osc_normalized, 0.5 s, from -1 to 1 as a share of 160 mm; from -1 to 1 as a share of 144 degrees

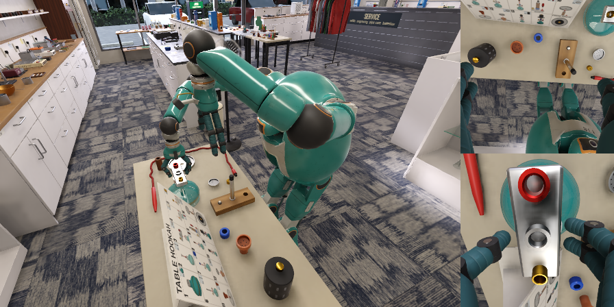R 549 -109 178, 3 1 -100, -100 1 -3, 57, tips 0 -37 145, 12 37 146, -12 37 146. L 463 170 493, 0 0 -100, 0 -100 0, 126, tips 0 75 145, 12 -74 147, -12 -74 147. Base. Camera 615 698 818, -30 -76 -58, -92 40 -4

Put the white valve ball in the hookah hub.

[-0.004, 0.008, 0.134, 0.000, 0.000, 0.000, 0.13, 0.000, 0.027, 0.000, 0.000, -0.027, 0.000, 0.000, -0.027, 0.000, 0.000, 0.000, 0.000, 0.000, 0.000, 0.000, -1.00, 0.000, 0.000, 0.000, 0.000, 0.000, 0.000, 0.000, 0.000, 0.000, 0.000, 0.000, 0.000]
